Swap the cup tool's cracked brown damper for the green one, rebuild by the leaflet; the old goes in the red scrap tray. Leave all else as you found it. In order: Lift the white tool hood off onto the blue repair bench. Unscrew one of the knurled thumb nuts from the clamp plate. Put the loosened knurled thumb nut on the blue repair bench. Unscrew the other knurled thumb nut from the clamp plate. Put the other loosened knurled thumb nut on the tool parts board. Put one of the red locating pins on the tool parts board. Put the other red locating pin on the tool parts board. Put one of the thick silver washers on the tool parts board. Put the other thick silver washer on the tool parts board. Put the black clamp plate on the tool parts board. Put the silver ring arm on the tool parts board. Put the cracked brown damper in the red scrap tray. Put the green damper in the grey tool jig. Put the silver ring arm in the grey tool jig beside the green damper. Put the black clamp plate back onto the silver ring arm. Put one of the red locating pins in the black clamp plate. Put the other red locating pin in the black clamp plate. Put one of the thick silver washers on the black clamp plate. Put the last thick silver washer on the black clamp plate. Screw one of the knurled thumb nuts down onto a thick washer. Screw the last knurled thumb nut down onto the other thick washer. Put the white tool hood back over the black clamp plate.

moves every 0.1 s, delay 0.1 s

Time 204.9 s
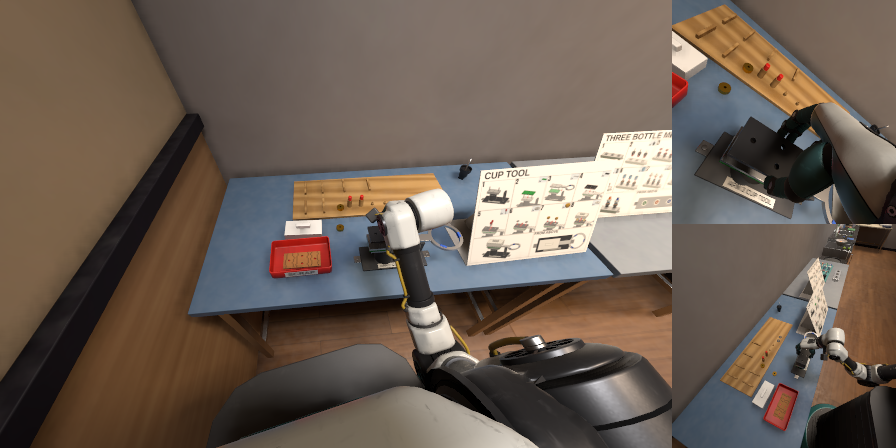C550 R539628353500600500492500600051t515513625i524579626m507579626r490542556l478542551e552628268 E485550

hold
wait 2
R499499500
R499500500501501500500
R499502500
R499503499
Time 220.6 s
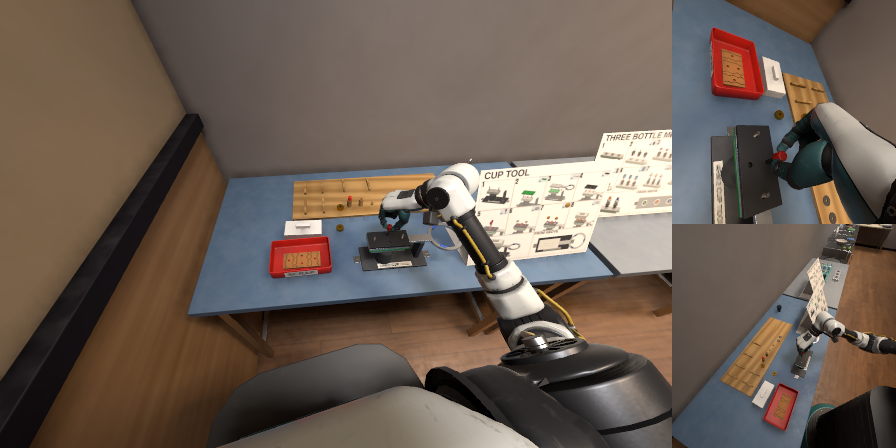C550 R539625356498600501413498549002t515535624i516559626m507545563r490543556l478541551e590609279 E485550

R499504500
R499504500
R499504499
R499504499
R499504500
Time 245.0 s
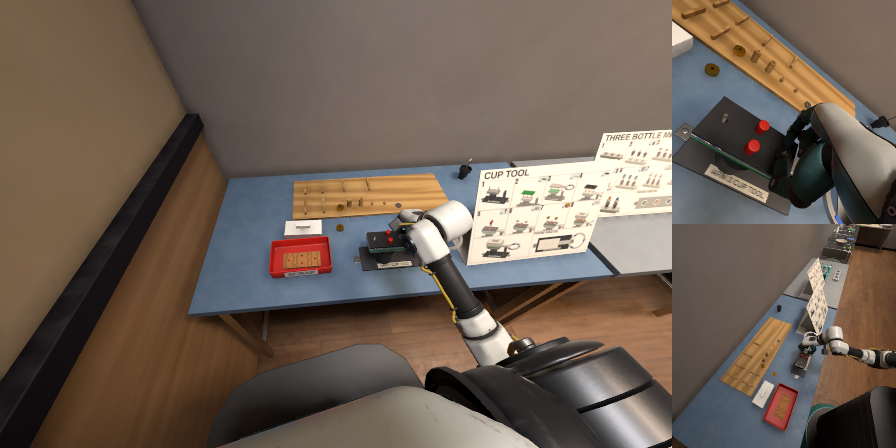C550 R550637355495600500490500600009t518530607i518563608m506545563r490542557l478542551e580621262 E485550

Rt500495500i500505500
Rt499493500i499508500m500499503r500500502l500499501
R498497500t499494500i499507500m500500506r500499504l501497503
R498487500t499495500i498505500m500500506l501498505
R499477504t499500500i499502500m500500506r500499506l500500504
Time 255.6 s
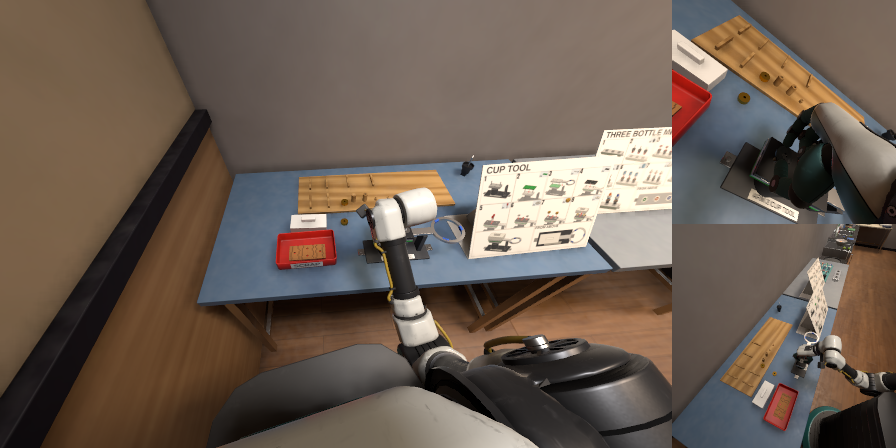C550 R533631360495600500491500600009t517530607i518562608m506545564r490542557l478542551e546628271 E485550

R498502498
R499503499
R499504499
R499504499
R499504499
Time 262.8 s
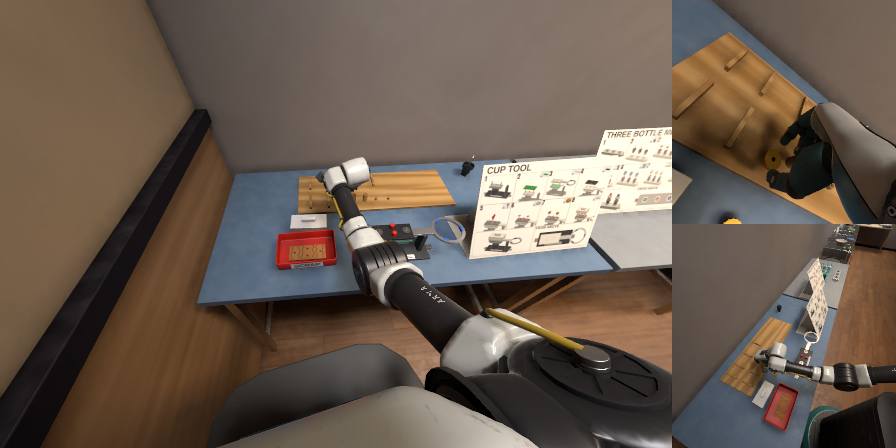C550 R509650412500600500491500600022t515521624i515572625m506543574r490541566l478539559e523600309 E485550

hold
hold
hold
R499497499
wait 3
R500504498
R500510498
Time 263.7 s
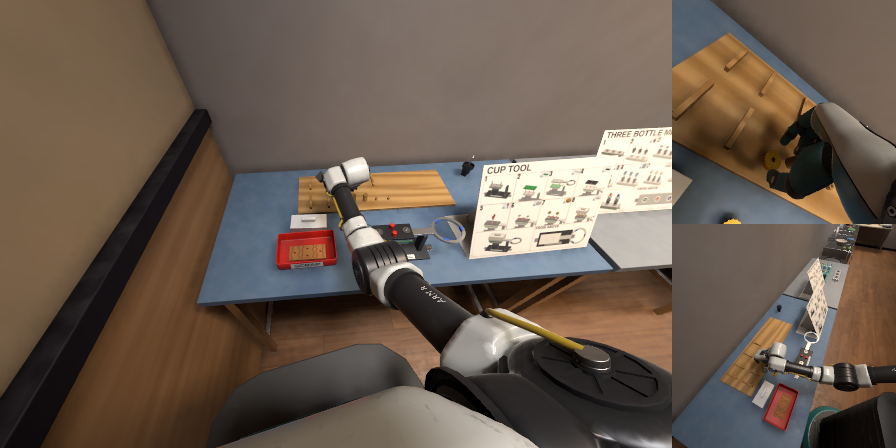C550 R509650412500600500491500600022t515521624i515572625m506543574r490541566l478539559e523600309 E485550

R501513498
R500510498
R500506498
hold
hold
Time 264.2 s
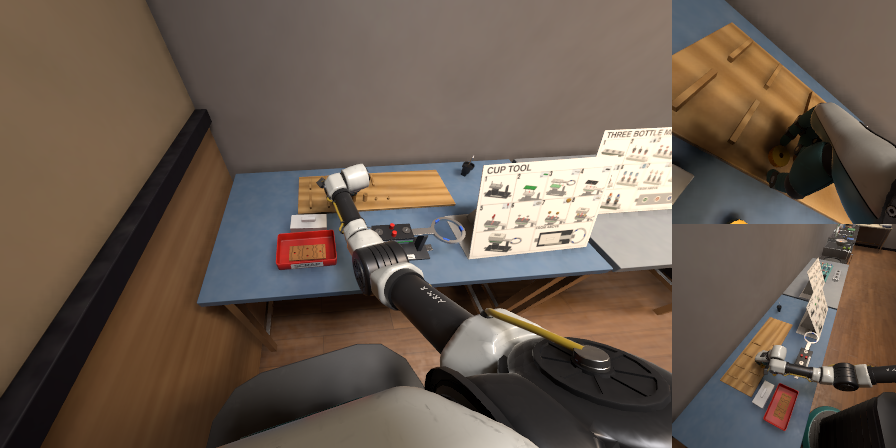C550 R509655412500600500491500600022t515521624i515572625m506543574r490541566l478539559e523601309 E485550

hold
Rt500506500i500495500
hold
Rt500506500i500495500
Rt500505500i500495500
Rt500502499i500498499
Rt500506498i500494498m500500498r500500498l500500499
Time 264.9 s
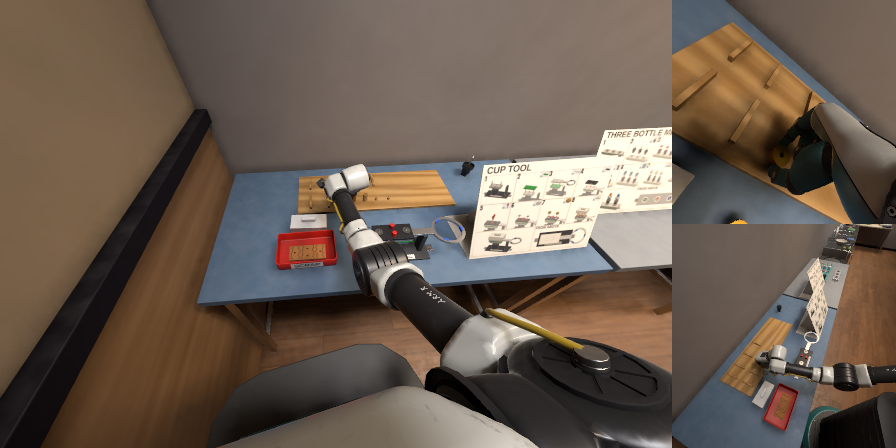C550 R509655412500600500491500600013t515527625i515566626m506543574r490541566l478539559e523601309 E485550

Rt501511497i501489497m500500497r500500497l501500497
Rt501512497i501489497m500500497r500500497
R499491498i502489497m500500497r500500497l501501497
R500479498500499500500t501512497m500500497r500500497
R505470492500495500500m500500497r500500497l500500498
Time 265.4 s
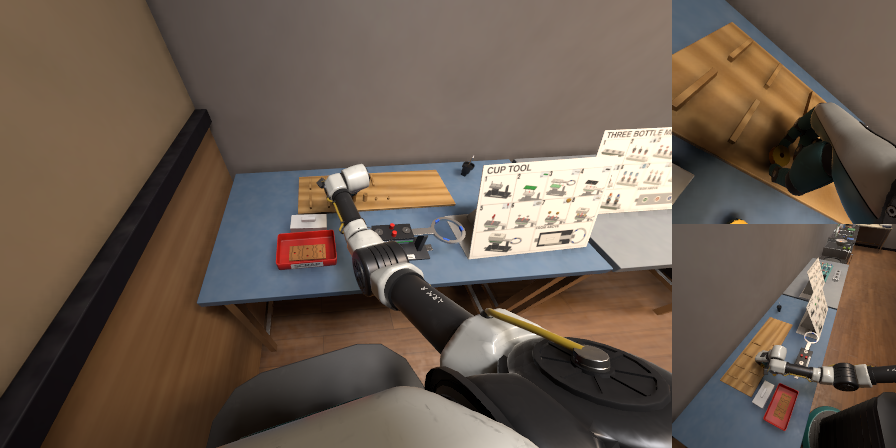C550 R509653412500600500491500600011t515528624i515565625m507544570r490541562l479540556e523601308 E485550

R514468483500489500500m500500497r500500497l500500498
R522470473500483500500
R529473465500478500500i501489497m500500497r500501497l500501498
R534476460500474500500
R536477457499471500500m500500497l500501498
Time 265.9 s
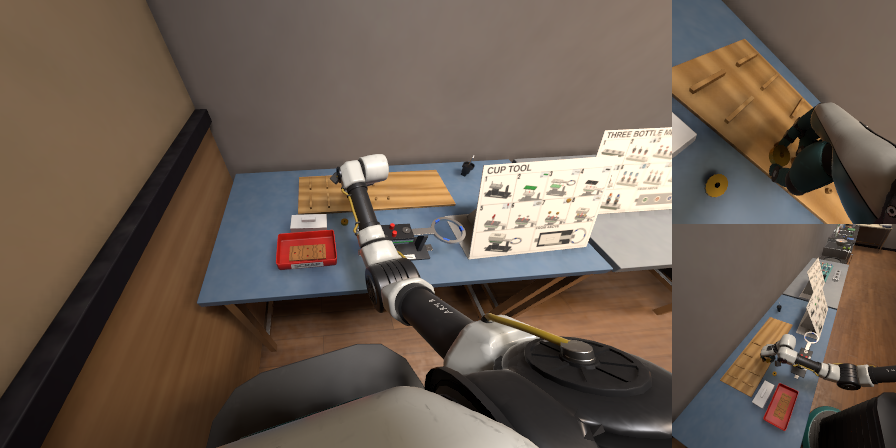C550 R519640401500600501466499594011t515529624i515565625m507544566r490541558l479541553e537612300 E485550

R535476457499471500500m500501498r499501499
R535477457499471500500
R536477457499470500500
R536477457499471500500m500501499r500501499l500501500
R537477456499471500500
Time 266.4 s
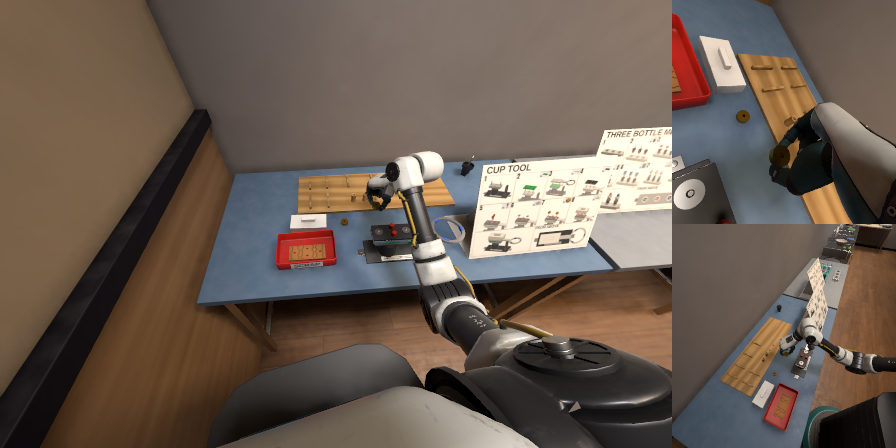C550 R537629380501600501425500566011t515529624i515565625m507545563r490542557l478541551e569613293 E485550

R536482456498471501500
R533488459498473501500
R524499470499481501500
R513507483499488501500
R505507493
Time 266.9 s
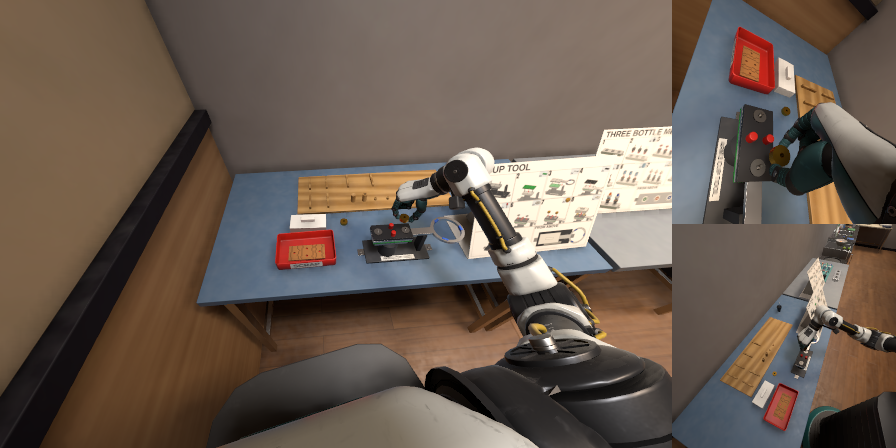C550 R552625362500600501404500529012t515529624i515565625m507546563r490543556l478542551e597599284 E485550

hold
R500499500
hold
hold
hold
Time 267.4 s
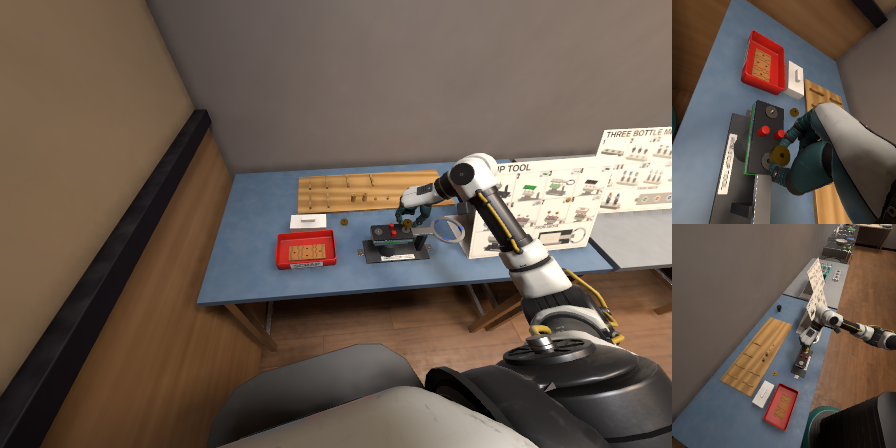C550 R553626361500600500404500528012t515529624i515565625m507546563r490543556l478542551e598599283 E485550

hold
R499499500
R499500500
R499502499
R499504499
R499505499
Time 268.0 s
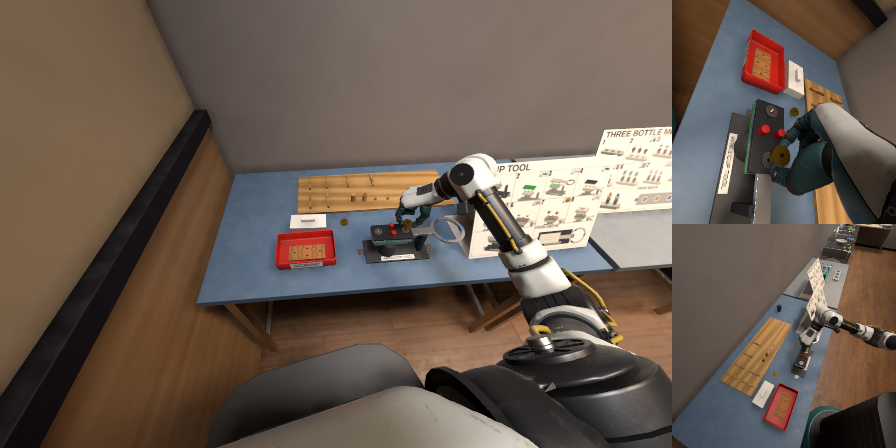C550 R553627361500600500404500528012t515529624i515565625m507546563r490543556l478542551e598599283 E485550

R499504499
R499504499
R499504499
hold
hold
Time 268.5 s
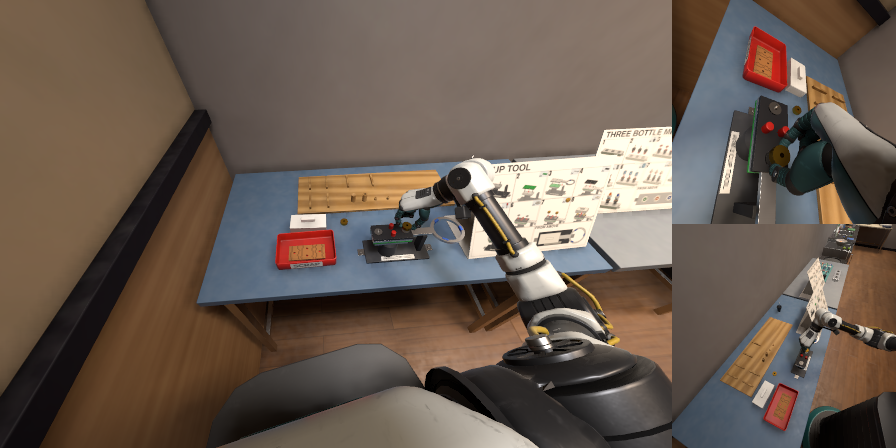C550 R553630361500600500404500528012t515529624i515565625m507546563r490543556l478542551e597601283 E485550

R499499499500503500500
R499500500500517499500
R499500500500532499500
R499500499501541500500
R499499499501543500500
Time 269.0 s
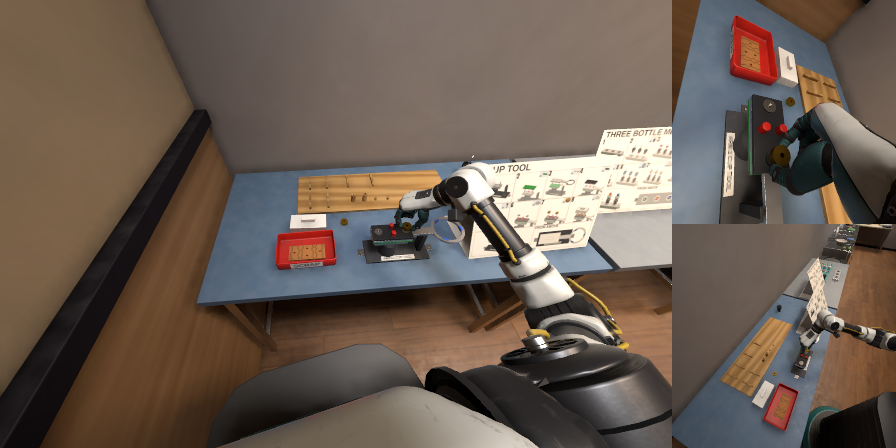C550 R553630361501600500416501554012t514529624i515565625m507546563r490543556l478542551e601600276 E485550

R499500500501544500500
R499500500501544500500
R499500500501544500500
R499499500500541499500
R498497500500527499500
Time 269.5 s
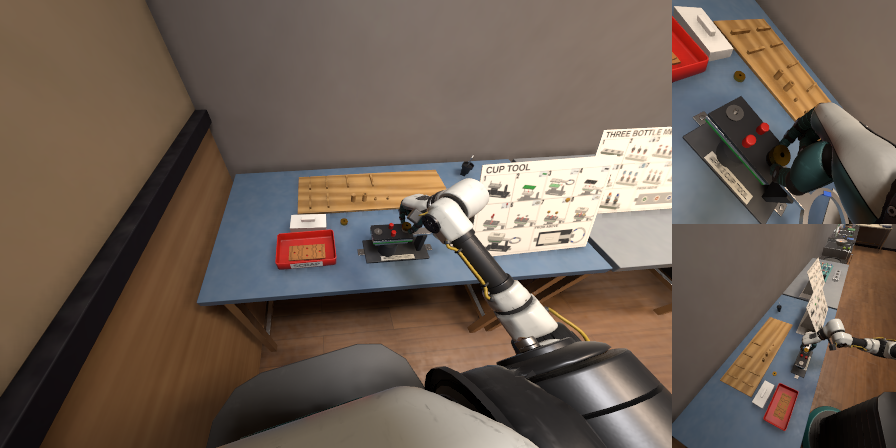C550 R553630361499600501474499597011t514529624i515565625m507546563r490543556l478542551e585616270 E485550

R499495500500512499500
Rt504512497
hold
hold
hold
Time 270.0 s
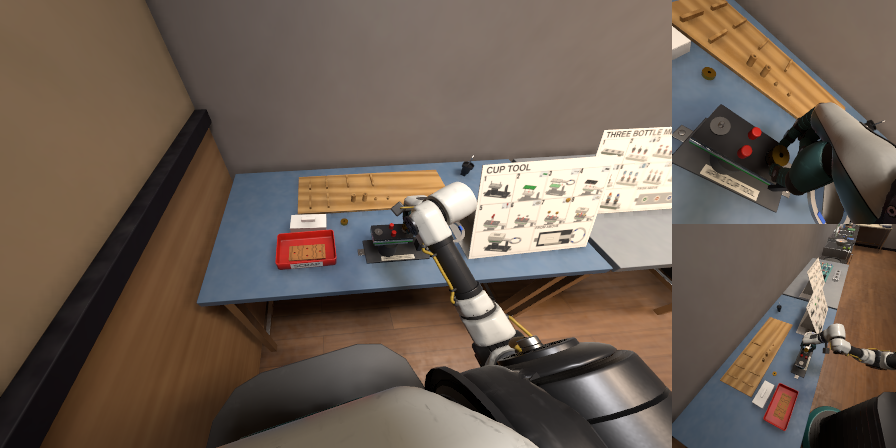C550 R554630361500600500491500600012t516529624i515565625m507546563r490543556l478542551e579619270 E485550

R505499491t501509498i501492498
R511501483t500503499i500497499
R512501477t499497500i500499499
R507501476t499492501i501498499
R495500477t500491501i502498499
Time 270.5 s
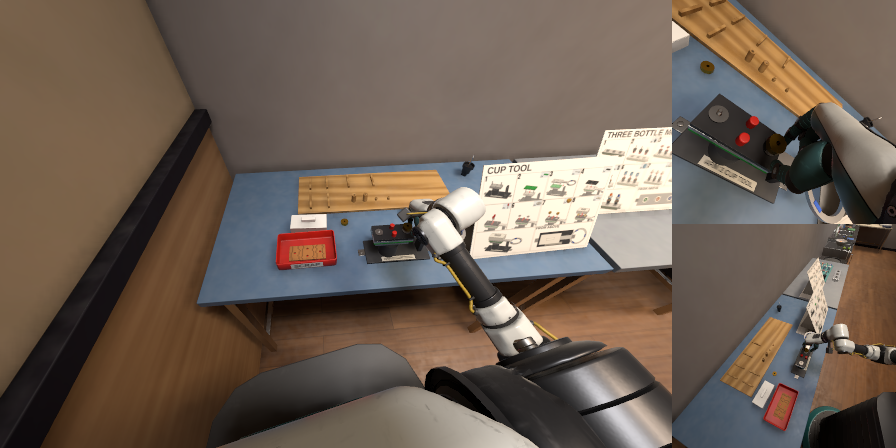C550 R558630355501600501491499600015t516530623i514573626m507546563r490543556l478542551e594612262 E485550

R484499481t500493501m500499505r500500503l501498503
R476499492i502499500m500499506r500499504l500499503
R474500505i501502501m500500506r500498507l500499504
R482501517i500504501m499500506l500499502
R494501522i500506501m499499505r500501503l500500502
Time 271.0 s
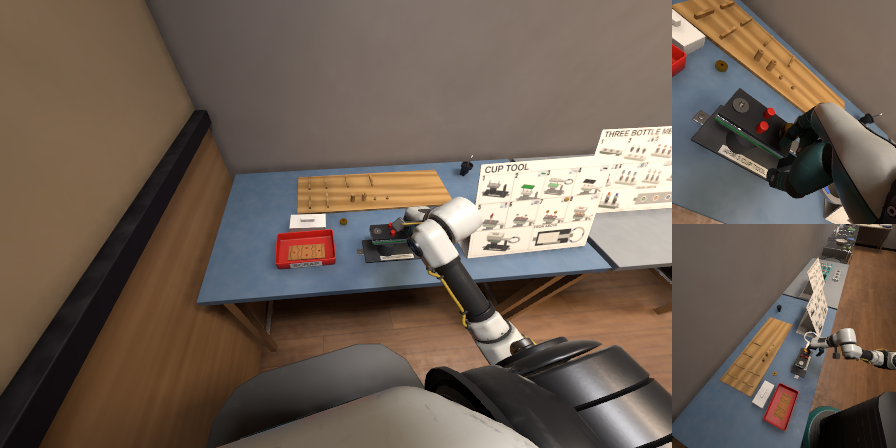C550 R551630352500600501491499600020t515522625i516569625m507545569r490541562l478541555e577622265 E485550

R507501518499500500500i500506501m500499504r500500502l501498503
R515500511i499506501r500500502
R518499502l501499503
R517499494i498500500r500499501
R511499487i499497499
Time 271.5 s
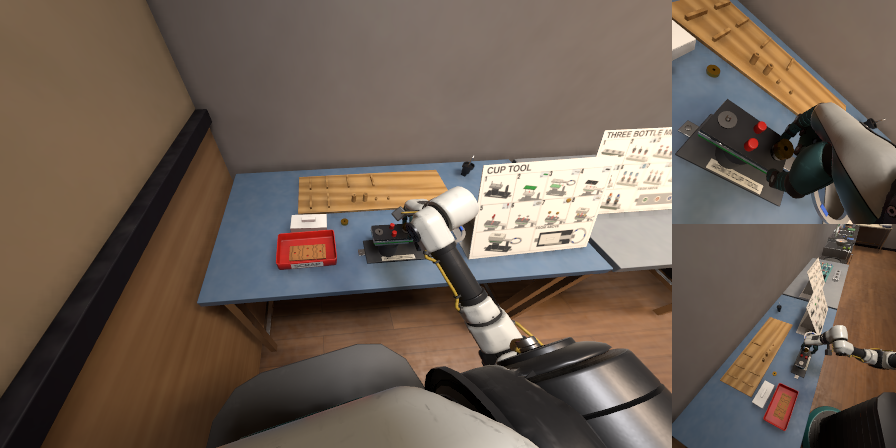C550 R556630358500600500491500600024t515522625i515578626m506544574r490541565l479539559e588615266 E485550

R503498482i499496499
R493498481i500495499
R485499483i501493499
R478499493i502493500
R472499504
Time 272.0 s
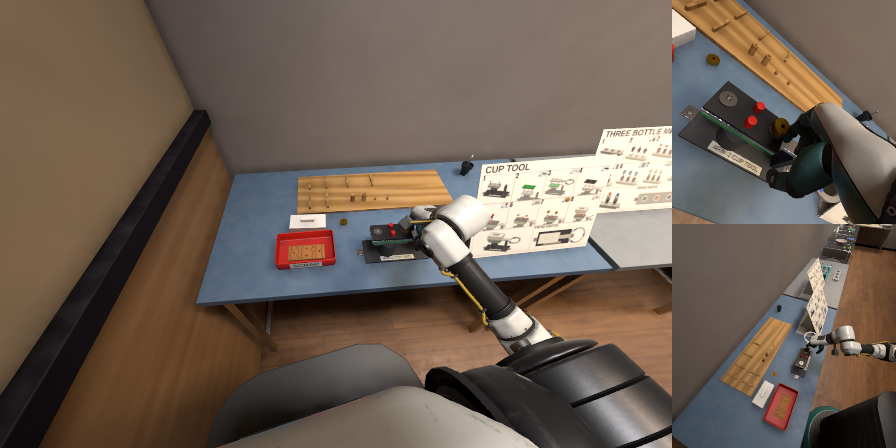C550 R555630350501600500493500600022t516521625i514574625m507544574r490540566l479539560e587617261 E485550

R479499516i501499500
R492500522i500502500
R507501519i500504501
R516500512
R519499503i498506501
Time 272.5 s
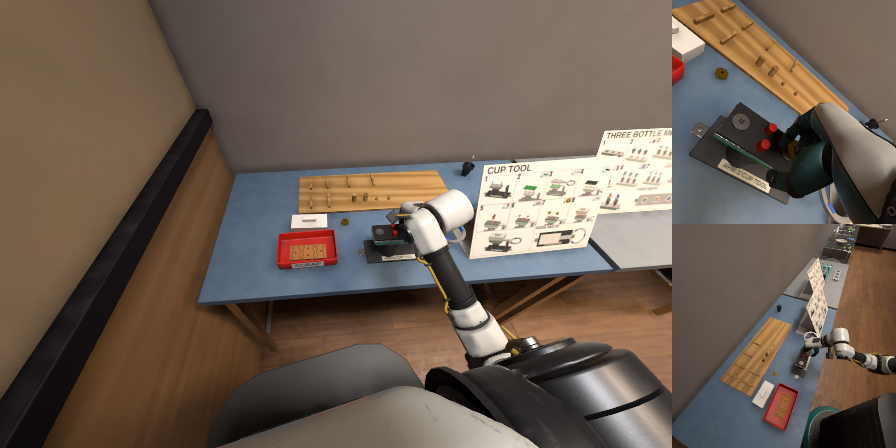C550 R552630357500600500491500600020t516522625i517570625m506544574r490540566l479539560e581620267 E485550

R519500494
R512500486i498497499
R504498481i500495499
R493498480
R484498483i501495500
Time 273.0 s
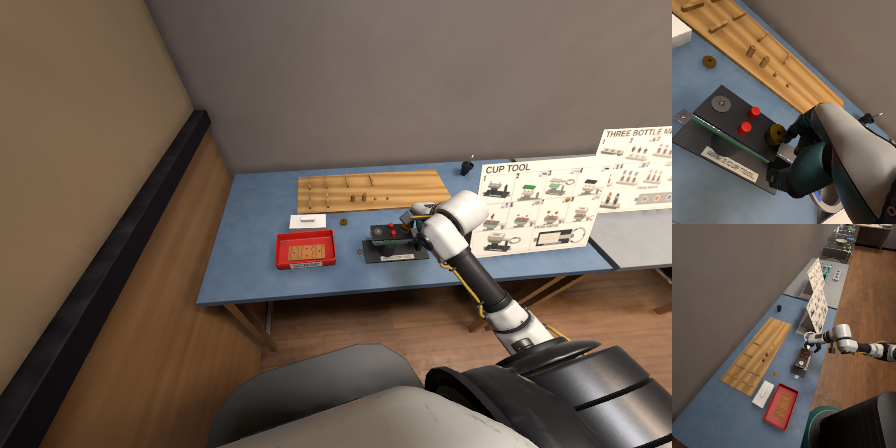C550 R558630353501600500491500600024t516521625i514577625m507544574r490540566l479539560e594611262 E485550

R477499494i501494500
R473499505i501497500
R480500517
R492501522i501504500
R507500519i500504501
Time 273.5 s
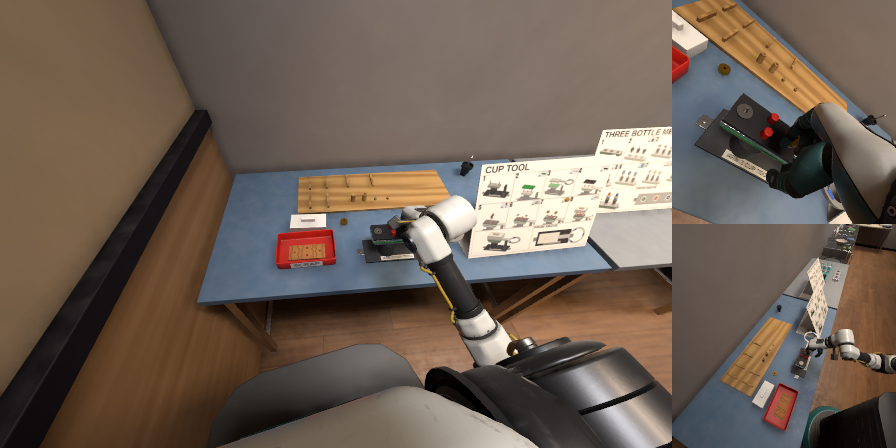C550 R550630354500600500491500600019t516521625i515568625m507544574r490540566l479539560e576622266 E485550

R516499512i499505501
R519499503i498506501
R519500494
R512499486i499497499
R504498481i500495499
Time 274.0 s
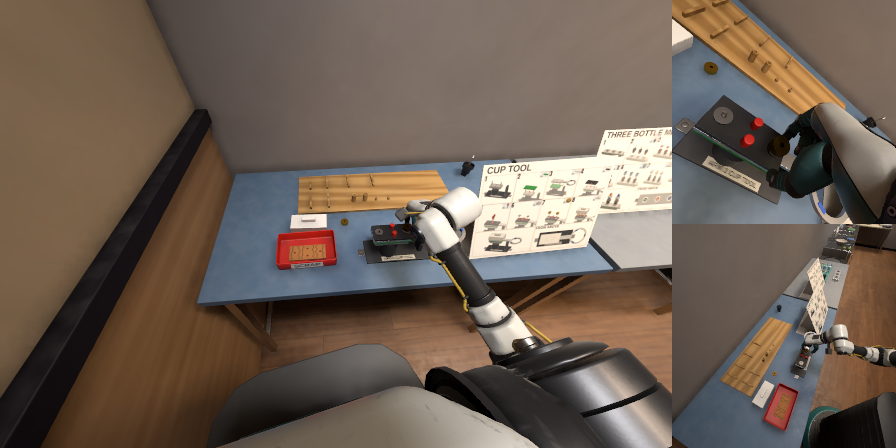C550 R557631357500600500491500600024t516522625i514577626m506544574r490540566l479539560e592613264 E485550

R493498481i500495499
R484498484
R476498493i501494500
R473499505i501497500
R481500517
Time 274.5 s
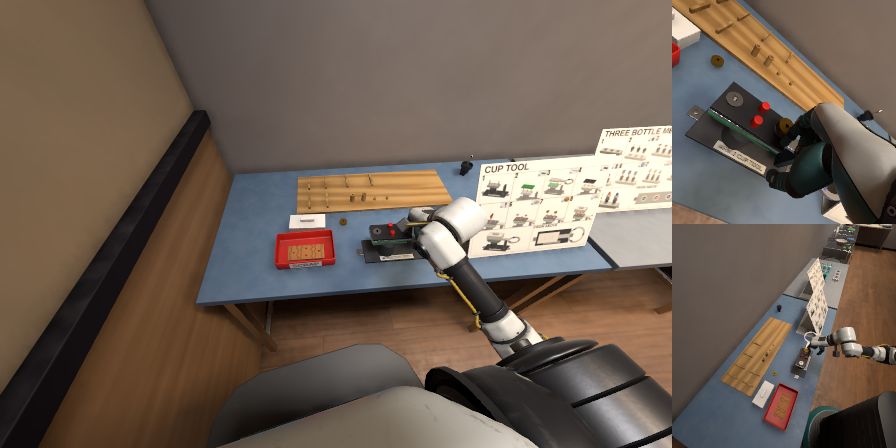C550 R552630351500600501492499600019t516521625i515568625m507544574r490540566l479539560e580620263 E485550

R493501522i500503501
R507500519i500504501
R516500512i499507501
R520499503i498507501
R519500495i498502500
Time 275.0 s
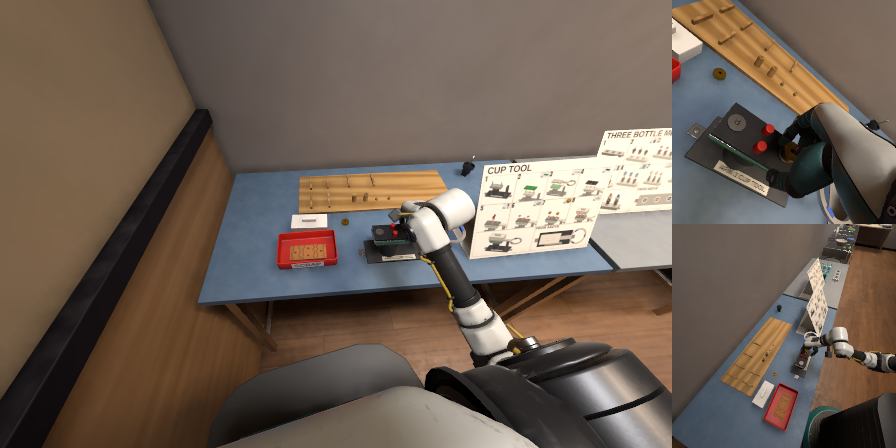C550 R554630358500600500491500600023t516522625i516575626m506544574r490540566l479539560e585618267 E485550

R512499486i499497500
R504498481i500495499
R493498480
R484498484i501493499
R477498494
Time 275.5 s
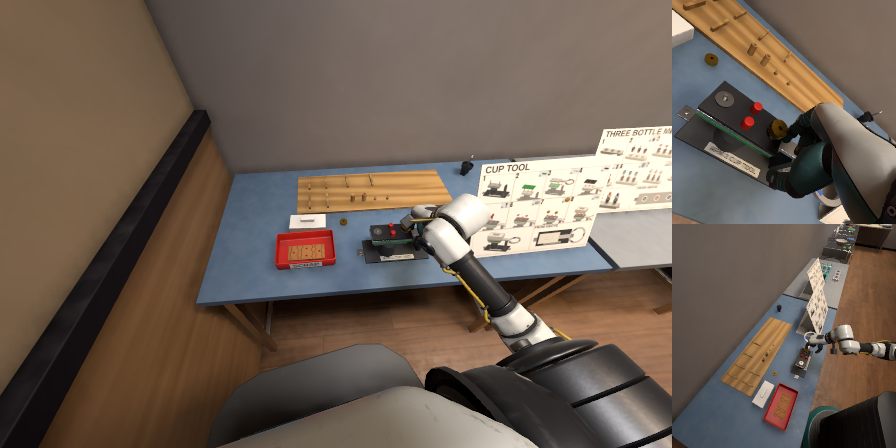C550 R557631351501600500492500600023t516521625i514575625m507544574r490540566l479539560e591614261 E485550

R474499506i501497500
R481500517
R493501523i500503501
R507499524i500504501
R514498522i500505501
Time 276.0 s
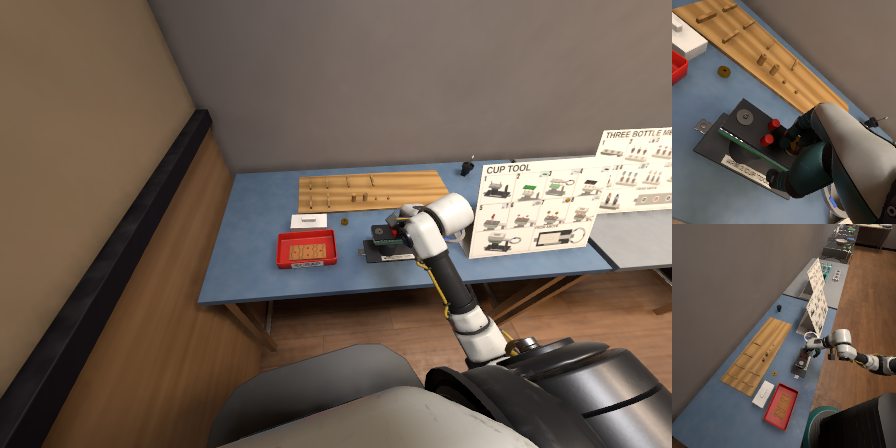C550 R551631356500600500491500600019t516521625i516567625m507544574r490540566l479539560e578622267 E485550

R513497514i499506501
R505498505i499503500
Ri499500500
hold
hold
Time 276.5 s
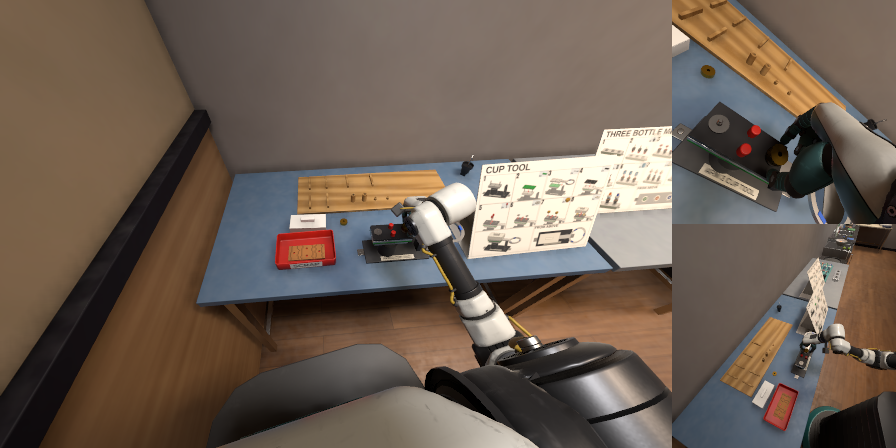C550 R554630361500600500491500600022t516522625i515573626m507544574r490540566l479539560e579619270 E485550

hold
hold
R499500501
hold
hold
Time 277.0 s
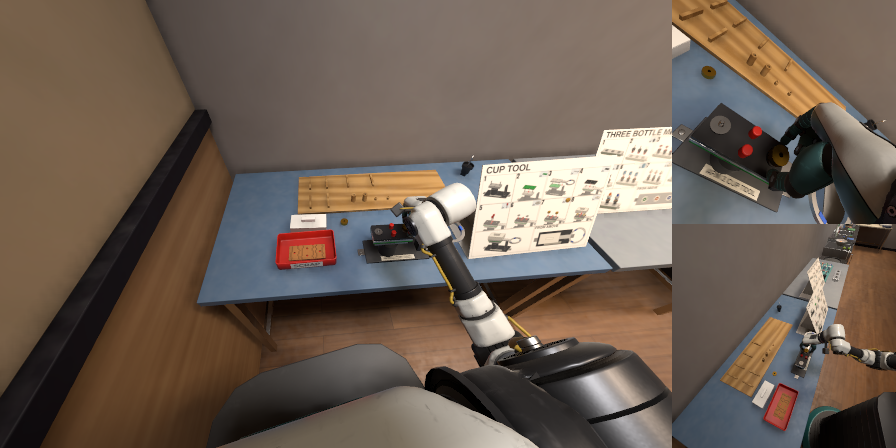C550 R554631361500600500491500600022t516522625i515573626m507544574r490540566l479539560e579620270 E485550

hold
R505499491
R511499482
R511499478
R505499479
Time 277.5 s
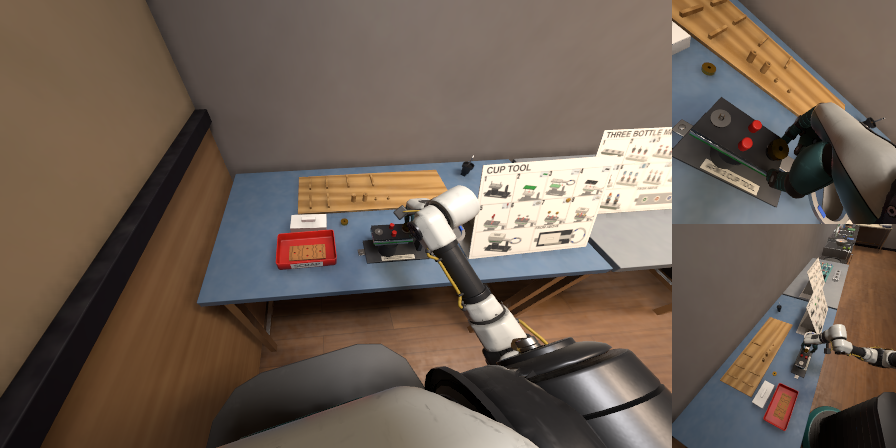C550 R557631357501600500491500600024t516522625i514577626m507544574r490540566l479539560e591614264 E485550

R494499480i501494499
R484499483i502491499
R476499492i502491499
R472498504i502494499
R481499516
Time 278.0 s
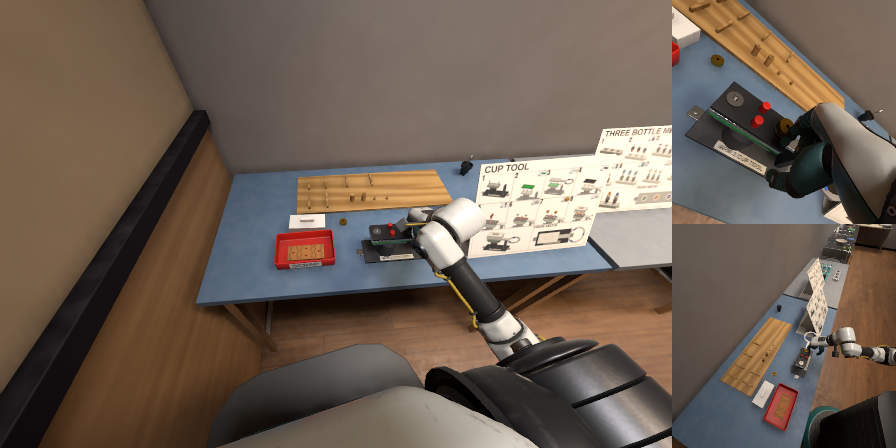C550 R552631351500600501492499600020t516521625i515568625m507544574r490540566l479539560e579621262 E485550

R493500522i500502501
R507500519i500503501
R515499511i499504501
R518499502
R518499494i498501500
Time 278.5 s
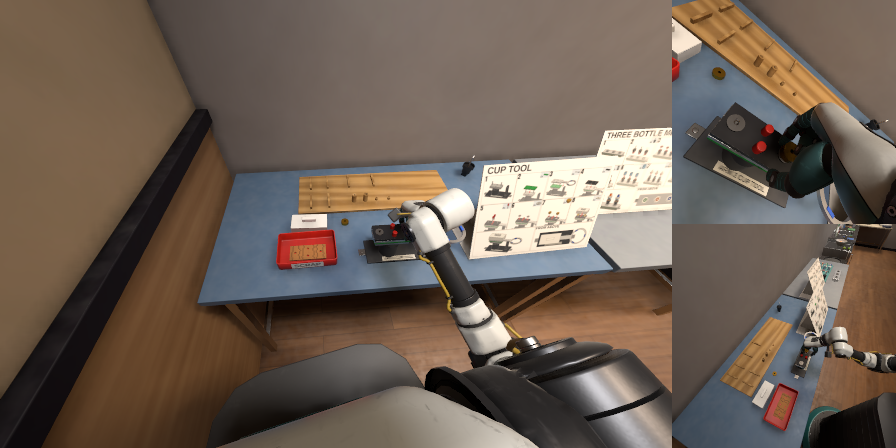C550 R554631358500600500491500600023t516522625i516575626m506544574r490540566l479539560e584618267 E485550

R513499486i499497499
R505498481i499494499
R493498480i500494499
R484498483i501492499
R477499493
